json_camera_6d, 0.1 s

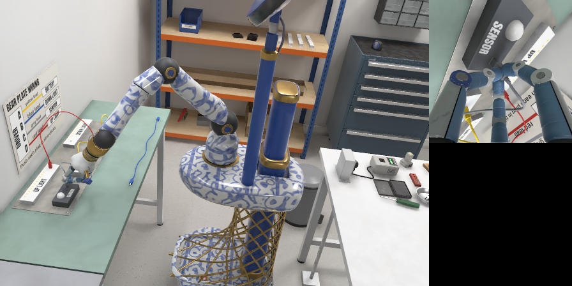R -554 140 1491, -66 62 42, -75 -58 -32, 4, tips 0 -5 143, 12 4 145, -12 4 145. Base. Camera 1895, 9 -83 -55
{"arm": {"position": [-0.554, 0.140, 1.491], "rotation": [-0.047, 0.532, -0.846, -0.747, -0.581, -0.324], "gripper": 0.004, "thumb": [0.000, -0.005, 0.143], "index": [0.012, 0.004, 0.145], "middle": [-0.012, 0.004, 0.145]}, "base": [0.000, 0.000, 0.000]}

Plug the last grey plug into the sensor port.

{"arm": {"position": [-0.555, 0.140, 1.492], "rotation": [-0.048, 0.534, -0.844, -0.749, -0.579, -0.323], "gripper": 0.016, "thumb": [0.000, -0.004, 0.142], "index": [-0.022, -0.005, 0.118], "middle": [0.022, -0.004, 0.119]}, "base": [0.000, 0.000, 0.000]}
